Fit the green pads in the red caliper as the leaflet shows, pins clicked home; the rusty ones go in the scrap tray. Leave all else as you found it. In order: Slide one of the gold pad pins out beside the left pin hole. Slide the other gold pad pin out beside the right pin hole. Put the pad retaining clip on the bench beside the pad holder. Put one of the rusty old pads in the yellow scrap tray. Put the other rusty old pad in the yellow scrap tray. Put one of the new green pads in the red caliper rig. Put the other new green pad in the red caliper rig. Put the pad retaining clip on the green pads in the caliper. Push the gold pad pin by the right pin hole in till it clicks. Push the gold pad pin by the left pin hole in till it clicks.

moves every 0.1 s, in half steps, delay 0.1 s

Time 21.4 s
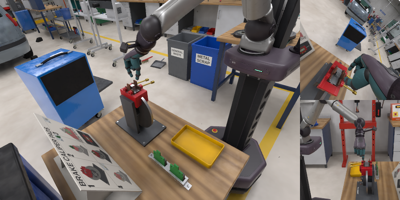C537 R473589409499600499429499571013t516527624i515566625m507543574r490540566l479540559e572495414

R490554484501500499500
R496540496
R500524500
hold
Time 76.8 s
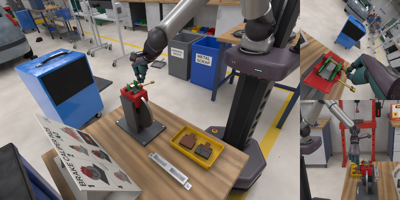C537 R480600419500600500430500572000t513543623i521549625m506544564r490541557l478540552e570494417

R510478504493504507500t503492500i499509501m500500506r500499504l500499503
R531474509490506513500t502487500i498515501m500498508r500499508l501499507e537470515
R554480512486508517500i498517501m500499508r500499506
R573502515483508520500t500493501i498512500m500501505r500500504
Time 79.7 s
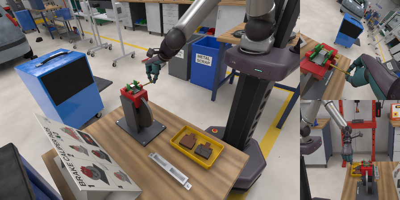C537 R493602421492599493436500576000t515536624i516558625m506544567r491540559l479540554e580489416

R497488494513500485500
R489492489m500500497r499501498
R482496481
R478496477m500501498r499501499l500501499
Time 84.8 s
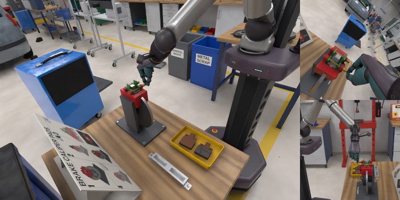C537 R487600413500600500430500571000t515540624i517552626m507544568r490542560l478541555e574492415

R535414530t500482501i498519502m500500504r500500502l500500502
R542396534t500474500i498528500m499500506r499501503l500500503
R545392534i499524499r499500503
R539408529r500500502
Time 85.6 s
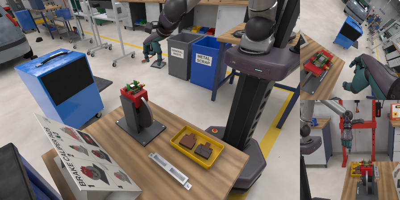C537 R496577420500600499430500571034t514513624i515580626m506543574r490541564l478540558e591480427

Rt501501500i500499500r500499501
hold
hold
hold
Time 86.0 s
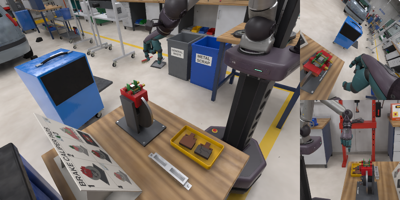C537 R496576420500600500430500571033t515514624i515579625m506543575r490540566l479539559e591480427

hold
hold
hold
hold
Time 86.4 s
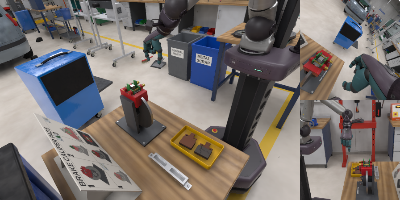C537 R497576420500600500430500571032t515514624i515579625m506543575r490540566l479539559e591480427

done
